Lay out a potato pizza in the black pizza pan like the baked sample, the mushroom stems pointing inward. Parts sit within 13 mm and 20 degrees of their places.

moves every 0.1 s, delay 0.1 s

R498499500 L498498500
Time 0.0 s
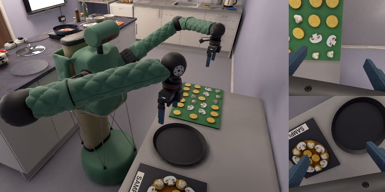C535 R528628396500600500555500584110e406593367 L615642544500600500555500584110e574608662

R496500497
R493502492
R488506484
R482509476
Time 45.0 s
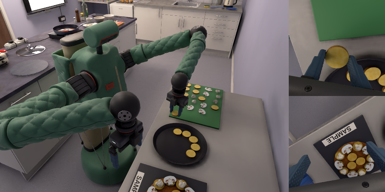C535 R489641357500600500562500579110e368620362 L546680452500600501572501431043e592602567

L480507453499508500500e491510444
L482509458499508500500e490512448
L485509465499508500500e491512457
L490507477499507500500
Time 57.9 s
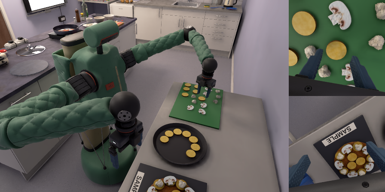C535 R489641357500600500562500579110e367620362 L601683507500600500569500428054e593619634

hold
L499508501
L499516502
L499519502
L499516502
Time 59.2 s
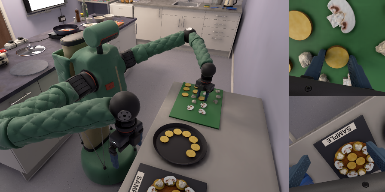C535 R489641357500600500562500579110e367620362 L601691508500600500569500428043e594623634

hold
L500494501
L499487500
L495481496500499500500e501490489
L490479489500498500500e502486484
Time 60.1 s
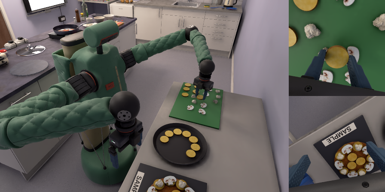C535 R489641357500600500562500579110e367620362 L592680494500600501572500431043e595614620

L464496453499498500500e506487444
L466498455499497500500
L465498454500497500500
L464499453500497500500e501493439
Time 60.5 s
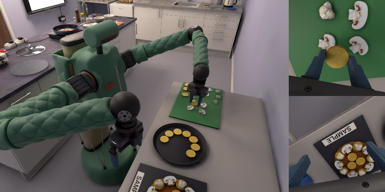C535 R489641357500600500562500579110e367620362 L577679474500600501575500434043e597609598

L465499453499497500500e498493441
L466499454499497500500e495494441
L465499454499497500500e493496440
L465498454499497500500e491497441
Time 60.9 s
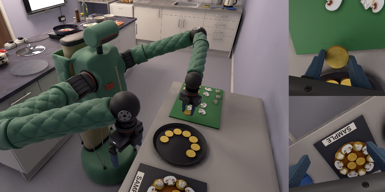C535 R489641357500600500562500579110e368620362 L563680454500600501578500437043e595605575

L465498454e489499440
L465499454500498500500e486499440
L465500453500497500500e484501440
L465502453499497500500e482503441
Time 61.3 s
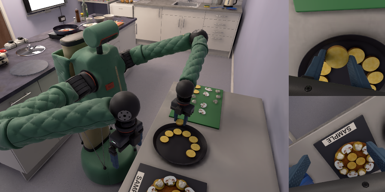C535 R489641357500600500562500579110e368620362 L548680434500600501580500440043e589603552

L466505454499497500500e481506443
L466507455499497500500e479509443
L470508461499497500500e480511450
L474509467499497500500e481511457
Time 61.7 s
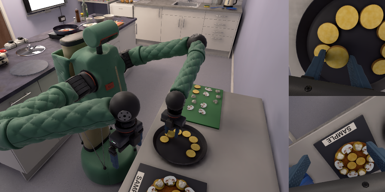C535 R489641357500600500562500579110e368620362 L535683415500600501582500443043e581604531

L483506478e486510468
L489504486499499500500e491509478
L495501494
hold
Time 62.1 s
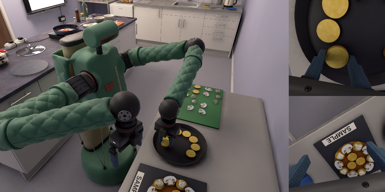C535 R489641357500600500562500579110e368620362 L530686408500600500584500445043e577605523

hold
hold
L499506501
L499514502
L500515502
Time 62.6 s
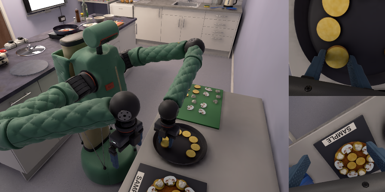C535 R489640357500600500562500579110e368620362 L529688407500600500584500445043e577607522

L501510502
L500504501
L499501501500499500509
hold
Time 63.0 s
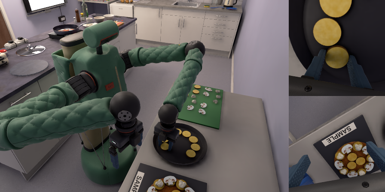C535 R489641357500600500562500579110e368620362 L529692407500600500584500445043e578609522

L500498502500500500500
hold
hold
hold
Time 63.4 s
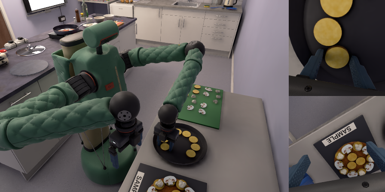C535 R489641357500600500562500579110e368620362 L529692408500600500584500446052e578609522

L500492501e497500495
L500485502e497496498
L502478507500498500500e499493503
L505476515500495500503e502492510
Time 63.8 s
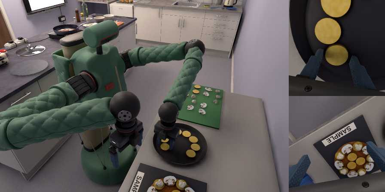C535 R489641357500600500562500579110e368620362 L530687408500600500584500446052e578606524

L510478527500493500500e508491521
L515482538500492500500e513491531
L519487547500492500500e517493540
L521492552500492500500e518495545
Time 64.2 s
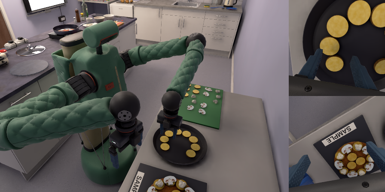C535 R489640357500600500562500579110e368620362 L535680422500600500590500456055e582600538

L522496555500491500500e518497548
L522498556500491501500e517500549
L522499556501492501500e515501550
L522498555501492500500e513502550
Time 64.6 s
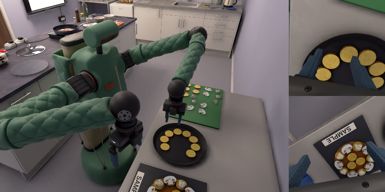C535 R489641357500600500562500579110e368620362 L545680445500600500594500467055e589598561

L522498555501492500500e511503551
L522499554500492500500e509504552
L523499556500491500500e507505555
L522499555501491500500e505507554
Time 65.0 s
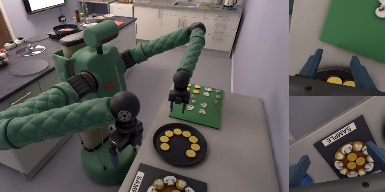C535 R489640357500600500562500579110e368620362 L554680467500600499598500479055e593598586

L521498554501492500500e503509553
L522498555500492500500e500510555
L522500555500492500500e499512557
L523501556500492500500e496515557
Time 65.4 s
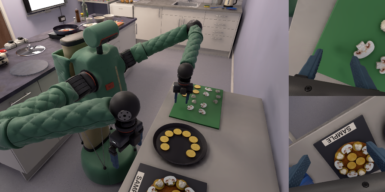C535 R489641357500600500562500579110e367620362 L563680489500600499600500490055e592601611

L523502556501491500500e494517556
L522503553501491500500e492518553
L519504547500492500500e491517547
L516504540500492500500
